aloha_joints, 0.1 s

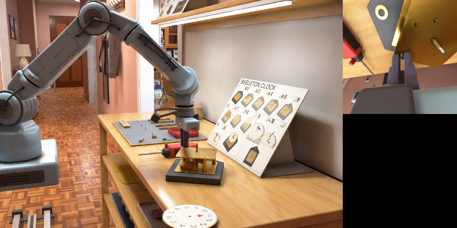R joints 29 42 6 92 -20 54 -35, 567 -241 87, 0 0 -100, -1 -100 0, 8. Torso joints 504. Base. Camera 171 -1255 387, 32 93 -19, 94 -33 0
[0.506, 0.730, 0.097, 1.598, -0.343, 0.950, -0.615, 0.11, 0.504, 0.000, 0.000, 0.000]

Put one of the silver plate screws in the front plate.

[0.505, 0.731, 0.097, 1.599, -0.343, 0.948, -0.613, 0.25, 0.504, 0.000, 0.000, 0.000]
